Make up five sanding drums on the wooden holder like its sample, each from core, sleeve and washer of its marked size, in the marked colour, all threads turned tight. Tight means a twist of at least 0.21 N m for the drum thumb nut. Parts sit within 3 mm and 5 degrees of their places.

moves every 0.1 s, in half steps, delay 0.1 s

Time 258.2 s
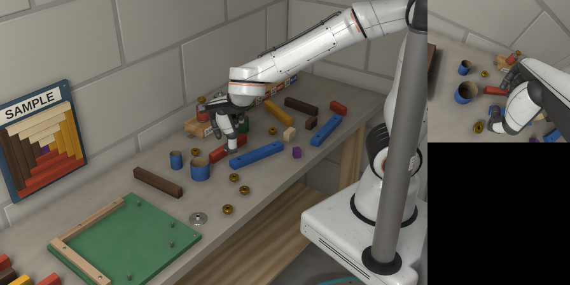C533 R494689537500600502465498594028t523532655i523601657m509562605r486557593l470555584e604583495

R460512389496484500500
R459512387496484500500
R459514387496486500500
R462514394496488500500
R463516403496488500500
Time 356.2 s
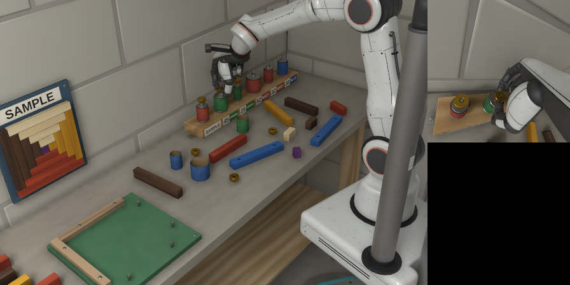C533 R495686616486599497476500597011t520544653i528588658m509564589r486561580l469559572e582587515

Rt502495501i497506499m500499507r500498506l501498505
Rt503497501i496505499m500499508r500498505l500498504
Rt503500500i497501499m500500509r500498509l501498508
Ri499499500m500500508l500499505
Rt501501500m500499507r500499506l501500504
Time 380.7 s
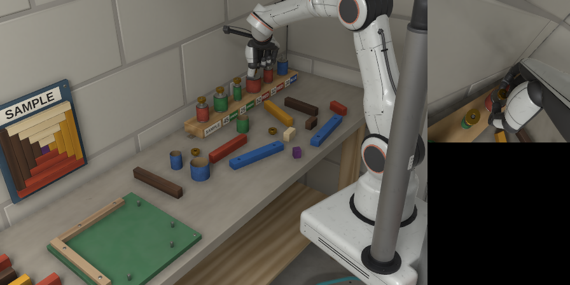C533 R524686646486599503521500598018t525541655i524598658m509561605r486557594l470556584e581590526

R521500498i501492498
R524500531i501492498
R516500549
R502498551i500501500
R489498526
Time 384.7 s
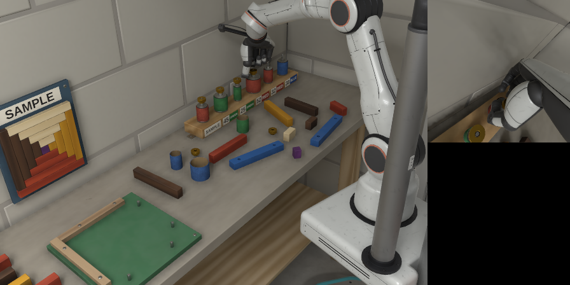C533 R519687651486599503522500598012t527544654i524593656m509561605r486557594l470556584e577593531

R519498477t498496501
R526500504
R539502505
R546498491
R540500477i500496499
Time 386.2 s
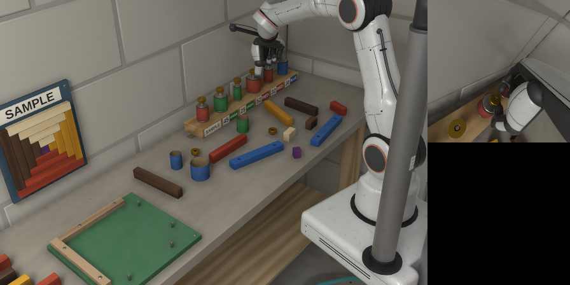C533 R528687652486599503521500598018t516538654i525593656m509561605r486557594l470556584e581592530

R464498522t513507500
R460500502t516511499
R457500481502500499500t522514497
R487500479499490498500t512511496
R515496485500478500500t500499500
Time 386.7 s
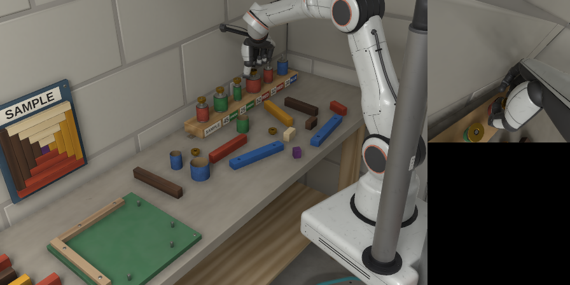C533 R519687652486599503520500598013t527543655i525593656m509561605r486557594l470556584e577593531

R529496492498468501500t494496501
R529496492498462501500
R526496495500460500500
R516496497501458502500
R504496500501460502500t499499500
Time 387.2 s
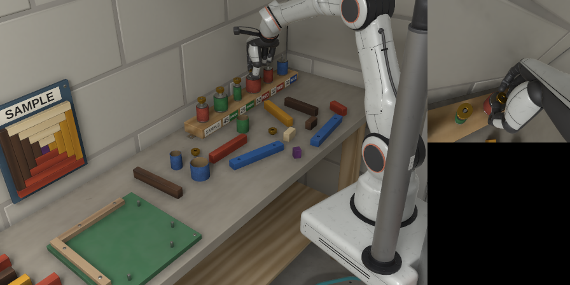C533 R524687649487599498490500599015t525541654i525593656m509561605r486557594l470556584e583591529

R503496501501460502500
R502496499499458503500
R503496501499458503500
R501496502501462502500
R500496500501468502500
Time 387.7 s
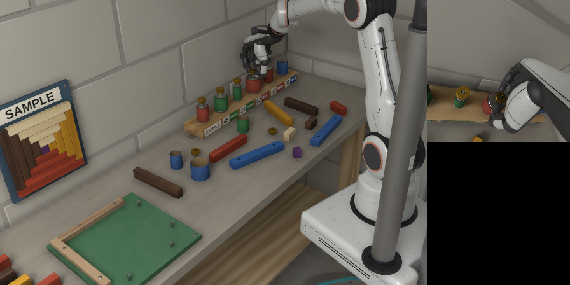C533 R525687649489599493452501588016t524540654i525593656m509561605r486557594l470556584e585592534

R501496497499482503500
hold
hold
hold
R504502498t500502500i500499500
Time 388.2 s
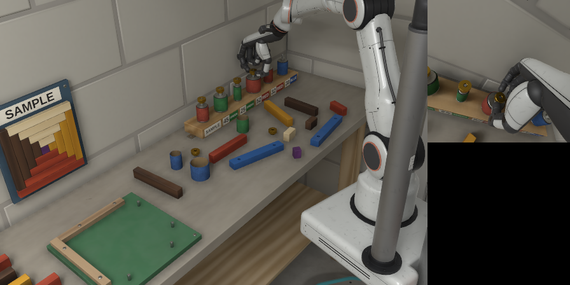C533 R524686649489599492439500579016t524540654i525593656m509561605r486557594l470556584e586594537

R506502498t500505500i500495500
hold
Ri500495500
Rt500498500i500499500
Rt501506497i502492496m500500498r500500498l501500499
Rt502515493i503484492m500500496r500500496l501501496
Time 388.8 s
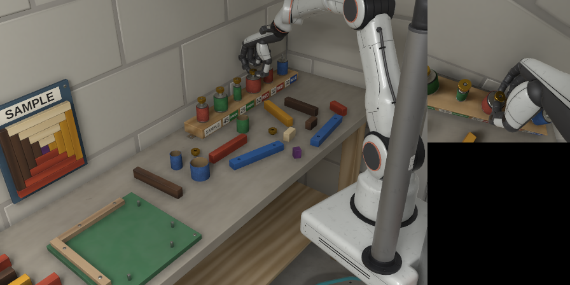C533 R525687649489599492439500580011t524543655i525589657m509561605r486557594l470556584e586594537

Rt502522490i504479489m500500495
R501498497500502500500m500500495r500500496l501501496
R503496497500512500500t502522490i504479489m500500495r499500496l501501497
R503496497500522500500t502522491m500500496r499500496l500501497
R501496497500526500500m500500496r500501496l500500497
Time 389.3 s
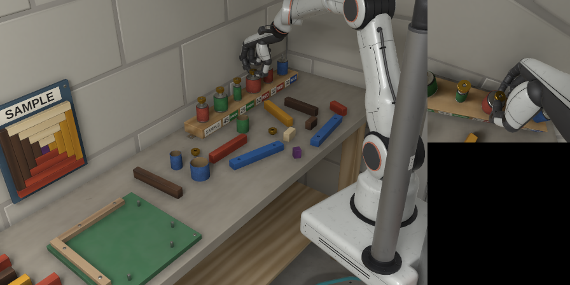C533 R525687649488599492447500585007t524546653i525586655m509561597r486557587l470557578e586593535

R503498497500528500500m500500496r500501496l500501497
R504498498502528499500m500500496r500501496l500501497
R504498498502528499500m500501496r500501496l500501497
R503498497500528500500
R503498497499528498500t507521491m500502498r499502498l500501498
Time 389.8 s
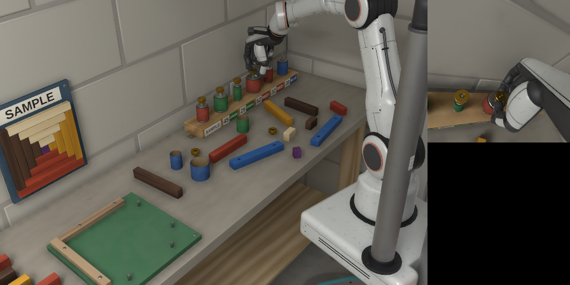C533 R525687649486599496469500595007t521546653i525586655m509562591r486558581l469559574e585591531

R503498497499528498500
R503498497500530500500
R503498497502530499500m500501499r500502499
R503498497501528497500
R503498497499522498500
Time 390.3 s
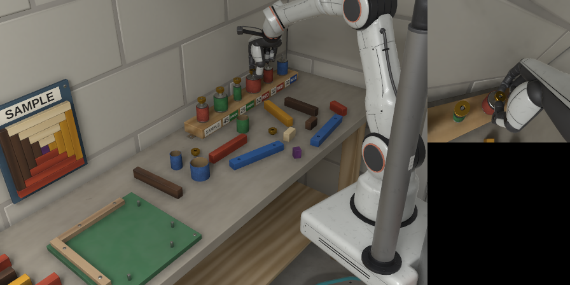C533 R525687649486599499494500600008t519546653i525586655m509564589r486561580l469560572e584590528

R503498497500516500500
R502498499500498500500t510521490i504480490
hold
hold
hold
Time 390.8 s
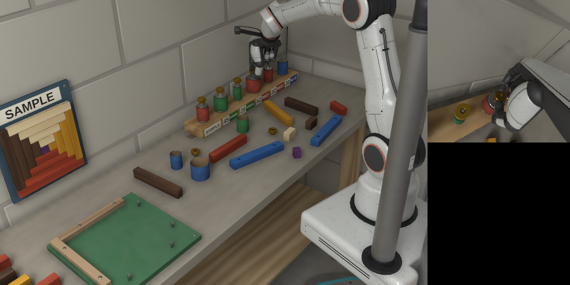C533 R525687649486599499498500600008t520546653i527586655m509564589r486561580l469560572e583590528

hold
Rt509517493i502483492
Rt503507498i500493498
Rt500499500i500500501
Rt500499500i500501500
Rt501499499i500502499
Rt501499499i500502499
Rt501497500i500503499
Ri500503500
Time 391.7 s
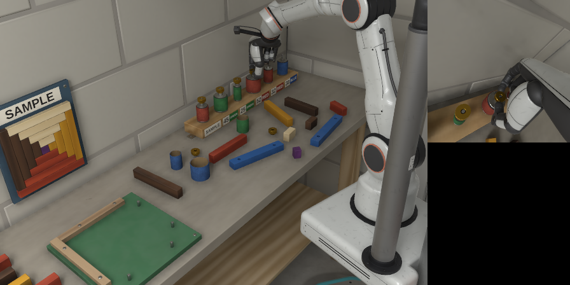C533 R525687649486599500499500600012t519543653i526589656m509564589r486561580l469560572e583590528

Ri500502500
Rt502499500i499502500m500498506r500497504l501497503
Rt503500501i499501501m500497510r500496505l500498504
Rt503500501m500497511r500497509l501497508
Ri499501501m499500509r500499506l500500505
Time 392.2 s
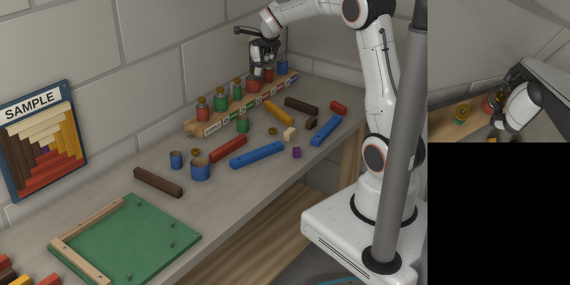C533 R525687649486599500499500600015t522541654i525592656m509562597r486558584l469557576e583590528

Rt502500500m499501506l501499503
Rm500501504r500500503l501500502
R501496497t501498500i499502500r500500503l501500502
R501480497t500497500i499503500r500500503l500500502
R500464494m500500501r500500503l500500503
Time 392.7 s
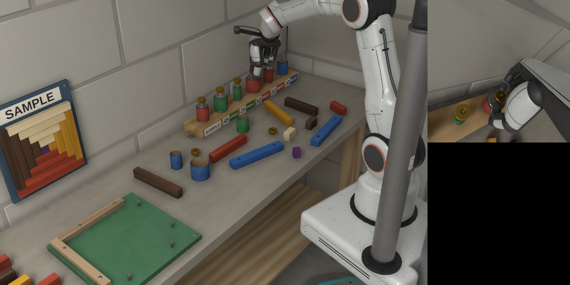C533 R525686649486599499499500600017t524540654i524594657m509562605r486557591l470556582e583590528

R494456476500498500500
R488462455
R479472429500496500500l501499501
R471484406500494500500
R465498391500492500500
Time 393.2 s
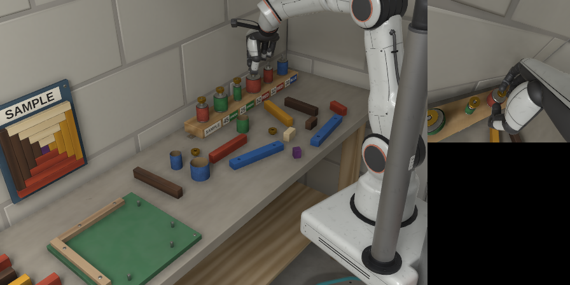C533 R521677637486599500497500600020t524537654i524596657m509562605r486557594l470556585e586587519

R459506383497490499500
R452510381497488499500
R449512383497488499500
R444516387497488499500
R439516391496486502500
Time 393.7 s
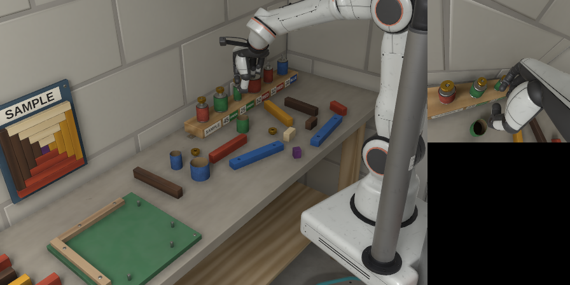C533 R509679606486599500488499599020t524537654i524596657m509562605r486557594l470555585e593583503

R431516392496486502500
R428516400496488500500
R423520404496488500500
R420526408496488502500
R421534414498490501500
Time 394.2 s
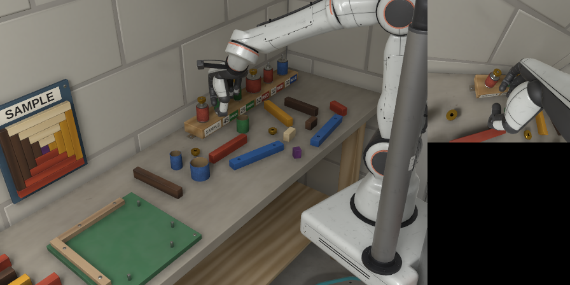C533 R486685575487599498476499597020t524537654i524596657m509562605r486557594l470555585e592583500

R429542428498492501500
R445550447496494502500
R463550463496494502500
R481544480
R492536492499498503500
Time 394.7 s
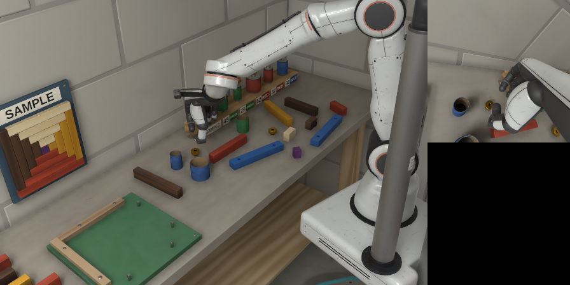C533 R473696562488599496471500596020t524537654i524596657m509562605r486557594l470555585e582585502

R499520498
hold
hold
hold
hold
hold
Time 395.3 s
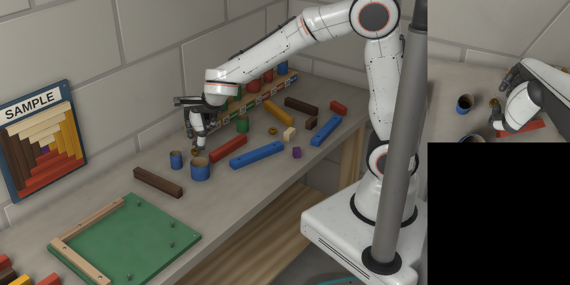C533 R472700561486599496470500596020t524537654i524596657m509562605r486557594l470555585e580585503

hold
R503500501
hold
R503498501
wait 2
R504500500
R506502500
R508504499
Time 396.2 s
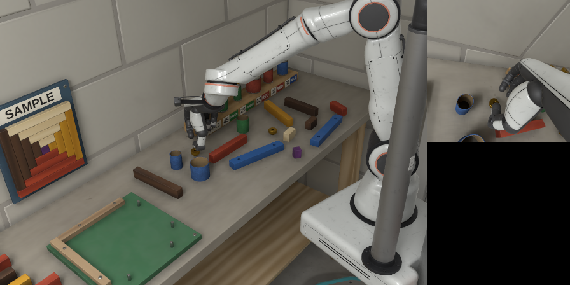C533 R473701562487599496470500596020t524537654i524596657m509562605r486557594l470555585e580585503

R506508500
R503510501
R503510501
R503508501
R503508501
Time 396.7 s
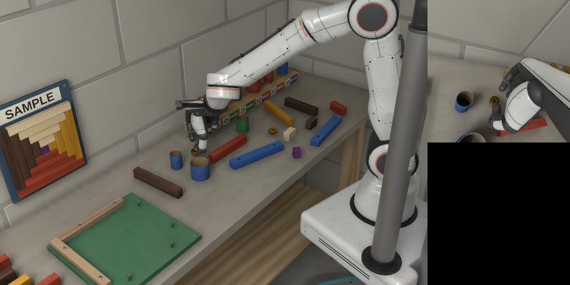C533 R473703562487599496470500595020t524537654i524596657m509562605r486557594l470555585e579585504

R502510499
R502510499
R502508499
R503508501
R503508501
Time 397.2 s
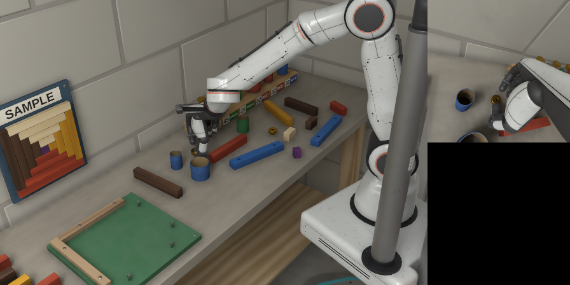C533 R473706562487599496470500596020t524537654i524596657m509562605r486557594l470555585e577586504

R504510500
R504510498
R502510499
R502508499
R503510501
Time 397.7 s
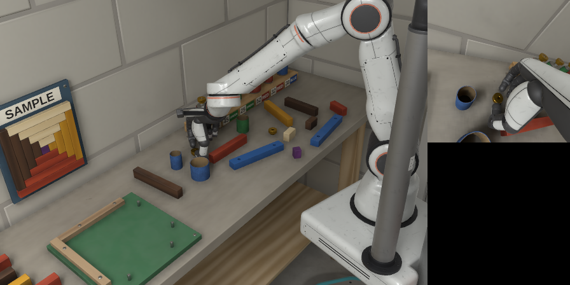C533 R473709562487599496470500596020t524537654i524596657m509562605r486557594l470555585e576586505

R503510501
R503508501
R502508499
R502510499
R502498499
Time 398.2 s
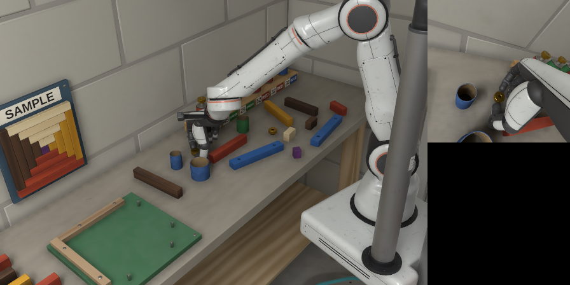C533 R473711562486599496470500596020t524537654i524596656m509562605r486557594l470555585e574587505

hold
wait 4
Rt500504500i500496500
Rt501505500i501495500
hold
Rt500502500i500495500
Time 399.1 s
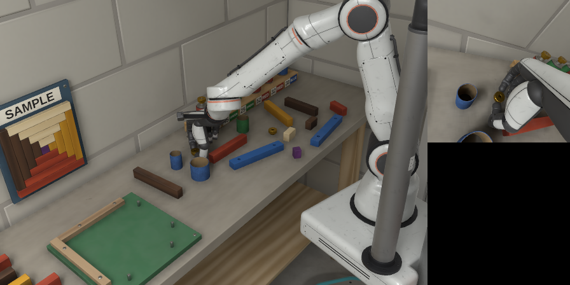C533 R473711562486599496470500596016t524540654i524593656m509562605r486557594l470555585e575587505

Rt500501500i500495500
Rt500501500i500495500
Rt500503500i501495500
R502500499t500500499i500499499
Rt500503498i500497498m500500497r500500497l500501497
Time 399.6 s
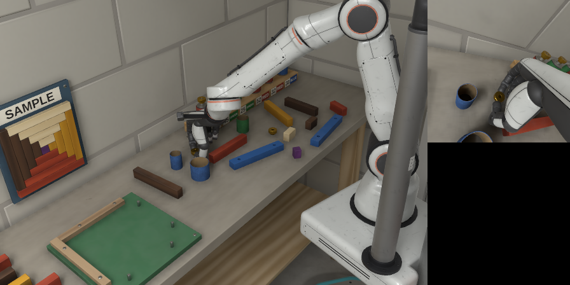C533 R473711562486599496470500596011t524543655i525588657m509562605r486557594l470555585e575587505

Rt501506498i501494497m500499495r500500496l501500496
Rt501506498r500500496l501501496
R500500500t501507498i501493498m500500495r500500496l501501496
Rm500500495r500500496l501501496
R502502499r500501496
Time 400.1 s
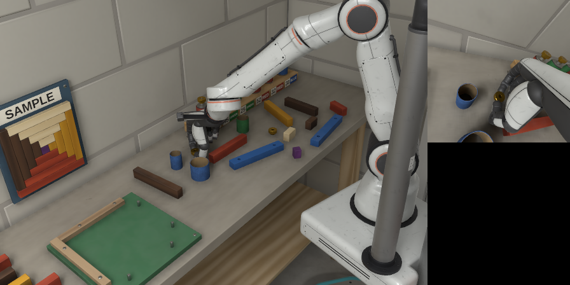C533 R473712562486599496470500596009t524544654i525586656m509561600r486557589l470556580e574587505

Rm500500496r500501496l500501497
R503500501m500500496r500501496l500501497
hold
Rm500501496r499501497l500501497
R502502499
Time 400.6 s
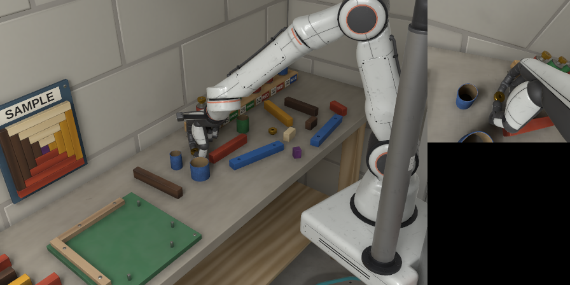C533 R473712562486599496470500596009t525544654i525586656m509561593r487558583l470558575e574587505

hold
Rm500502498r500502498l500501499
R503500501
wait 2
R502492499
R502484499
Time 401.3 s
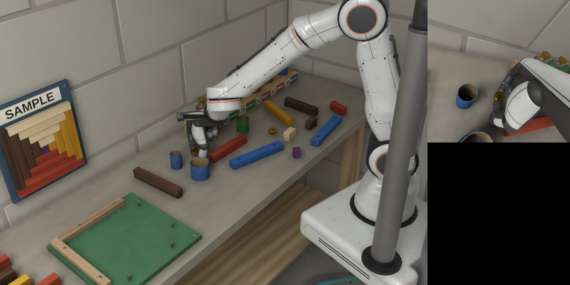C533 R473712562486599496470500596010t525544654i525586656m509564589r486560580l469560572e574587505

R503474501
R505468502
R509460505500504500500
R513454510500506500500
R525448522500508500500
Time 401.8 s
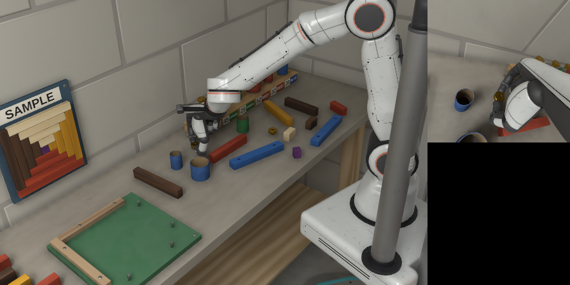C533 R474705562486599496472500596010t525544654i525586656m509564589r486560580l469560572e578586504

R539442536500512500500
R554446551499516498500
R566452565499520498500
R573466571500522500500
R575474575500522500500
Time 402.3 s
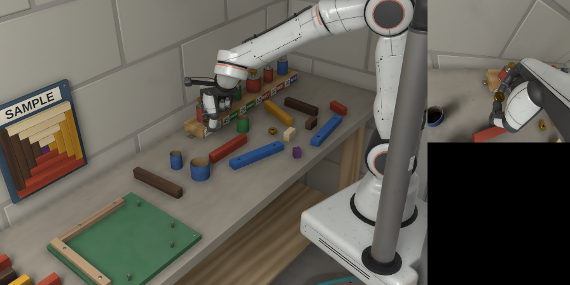C533 R486691574486599498484500599010t525544654i525586656m509564589r486560580l469560572e588584501

R574480579499524498500
R571480581501526497500
R572484583501526497500
R571484585502524499500
R568484591504520498500
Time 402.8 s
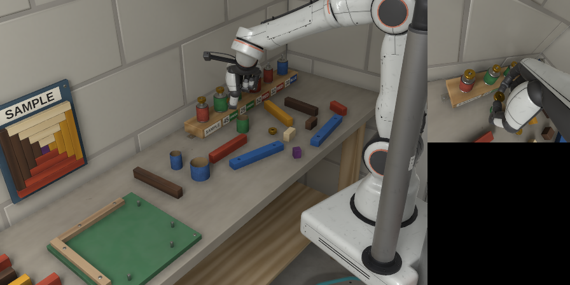C533 R505685595485599500507501600010t525544654i525586656m509564589r486560580l469560572e592583502

R565484594503518497500
R561484594501514497500
R561484598502510499500
R558482602
R557482606
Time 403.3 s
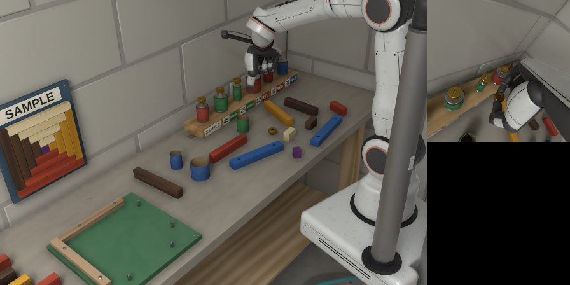C533 R522681621486599501521502598010t525544654i525586656m509564589r486560580l469560572e589584509

R555482609
R550484609
R549488605
R543494597
R536498580
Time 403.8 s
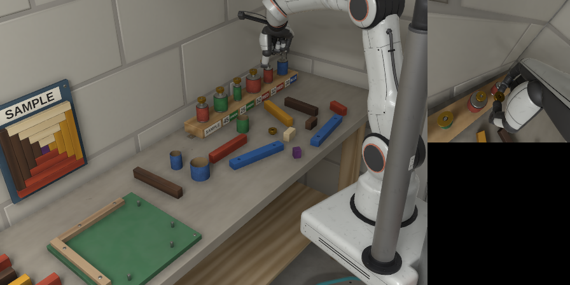C533 R536677651486599501521502598010t525544654i525586656m509564589r486560580l469560572e586589525

R526504563
R518510542
R511516526
R506510510
hold
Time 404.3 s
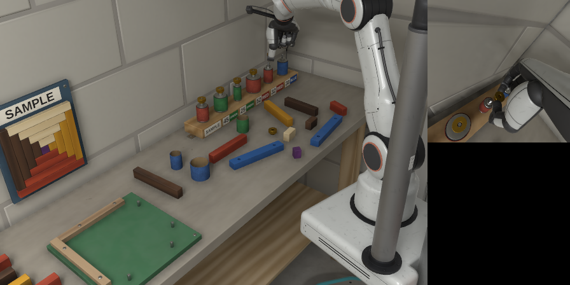C533 R543679667486599502521501598010t525544654i525586656m509564589r486560580l469560572e584594537

hold
hold
hold
hold
R499498498
R498498496
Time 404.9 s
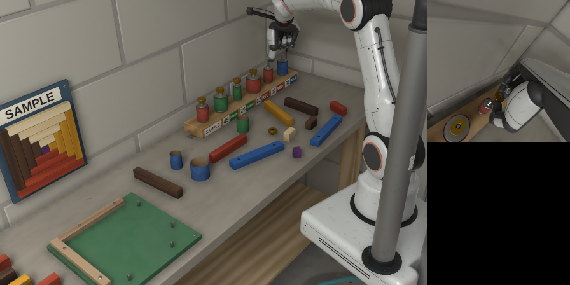C533 R543679667486599503522501598010t525544654i525586656m509564589r486560580l469560572e584594537

hold
hold
hold
R499498498
R495500498
R492502497
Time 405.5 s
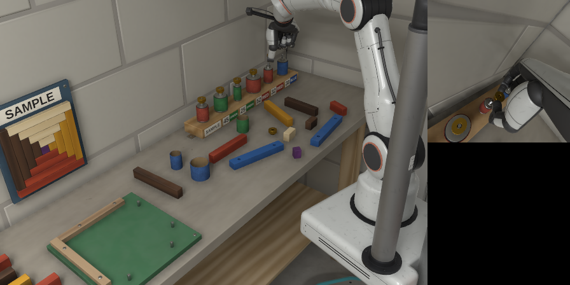C533 R543679667486599503522500598010t525544654i525586656m509564589r486560580l469560572e584594536

R491502495
R494502496
R497506497
R499508498
R501508497
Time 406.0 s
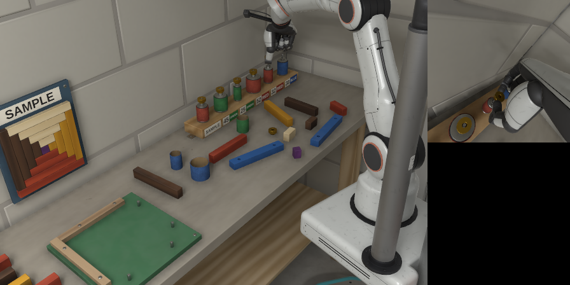C533 R541681666486599502522501598010t525544654i525586656m509564589r486560580l469560572e583594537

R502506499
R502508499
R501508497
R501510497t501506499i501493496r499501499
R501514497
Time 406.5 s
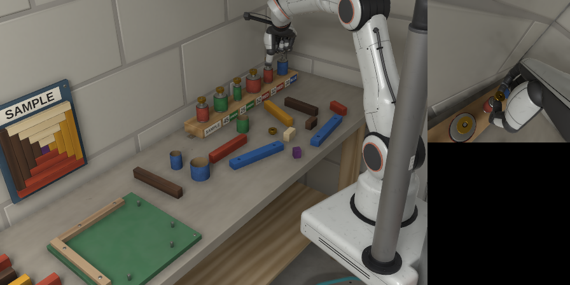C533 R541683666486599503522500598010t525544653i525586656m509564589r486560580l469560572e583594537

R501498497500500500500
hold
hold
hold
hold
hold
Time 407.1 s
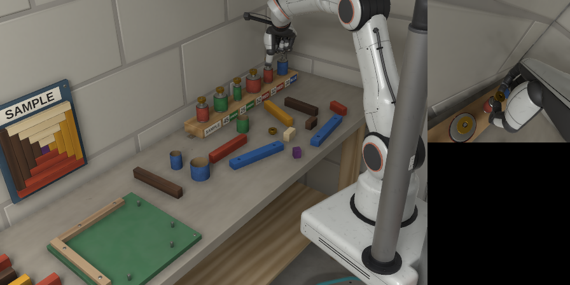C533 R541683666486599503522500598010t525544654i525586655m509564589r485561579l469560572e583594537

hold
R501500497
R501504497
R501506497
R501508497
R501512497
R500514496
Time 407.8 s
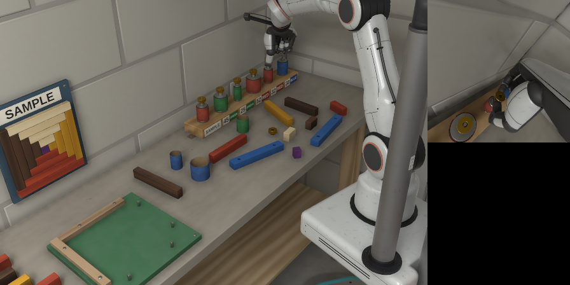C533 R541683666486599503522500598010t525544654i525586655m509564589r485561579l469560572e583594537

R500514496
R500516496
Rt501507498i501494499r500501500
hold
hold
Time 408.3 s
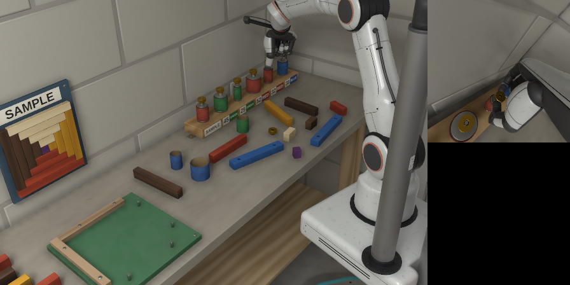C533 R541686666486599503522500598010t525543655i525585655m509564589r486561579l469560572e583595537

hold
Rt500505498i500497499
Rt500501500i500499500
Rt500499500i500501500
Rt500498500i500501500
Rt500498500i500502500
Rt500497500i500502500
Rt500497500i500504500
Rt500498500
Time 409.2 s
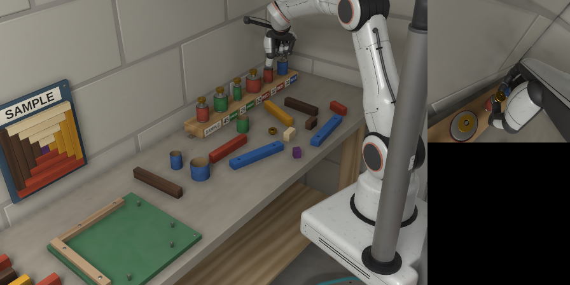C533 R541686666486599503522500598015t525540655i525588655m509564589r486561579l469560572e583595537

R500498500t500500499i499503501m500498507r500497504l501497504
Rt500501500i499502501m500497510r500495506l500498504
Rm500498512r500499507l501497508
Rt500501500m500500509r500499505l501499505
Rm500500506
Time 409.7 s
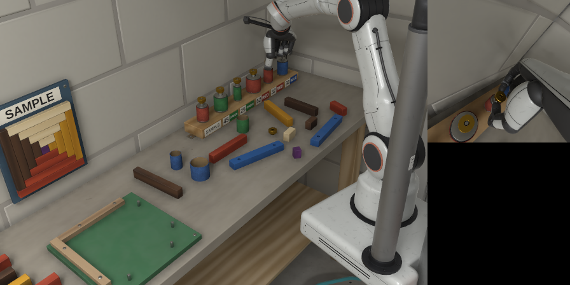C533 R540686666486599503522500598016t525539655i524592656m509561600r486558586l469556579e583595538

R501498497r500500503l500500502
Rm499500502r500500503l500500502
R509498496r500500503l500500502
R530496494r500500503l501500502
R539494501r500500503l501500502
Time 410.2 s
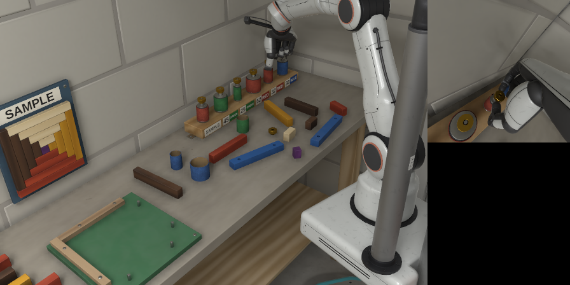C533 R542686666486599503521500598016t525540655i524593656m509561605r486557591l469556582e583594537

R523496523
R501500532l500499501
R485500511
R475498493t502504500
R464500496t504505500
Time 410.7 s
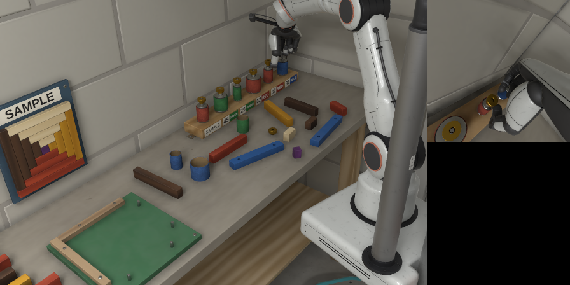C533 R545686669486599502521501598019t521536655i524593656m508561605r486557594l469555585e584596540

R460498508t506506499
R466498523
R475498519t507511497
R478498488t503511497
R480496458t501507498
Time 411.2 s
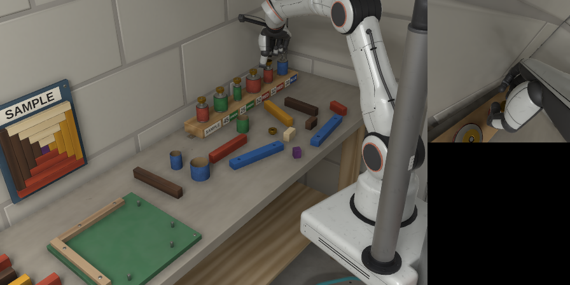C533 R536686671486599503522500598014t527541654i524593656m508561605r486557594l469555585e580598542

R491496443t498500500
R507498454t497496501
R518498481
R528500504t498497501
R540502503
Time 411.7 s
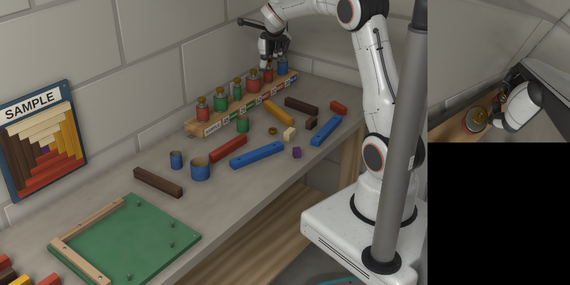C533 R535685662486599504521499598016t525541654i525594657m508562605r486557594l469555585e582594535

R543500489
R535500475i500494498
R524500479
R524500510i501492498
R523500540i501493498
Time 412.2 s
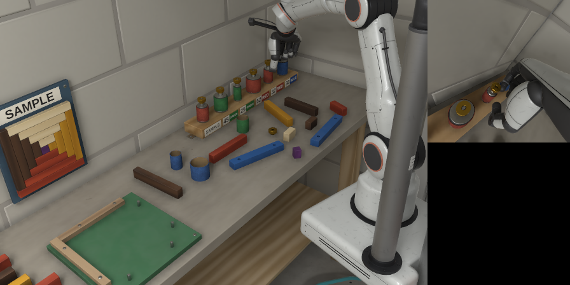C533 R544686660486599503522500598016t524540655i524594657m508561605r486557594l469555585e585591532

R510500554i500498500
R495500545i500501500
R484498513
R475496491i500502500
R464496496t505503499
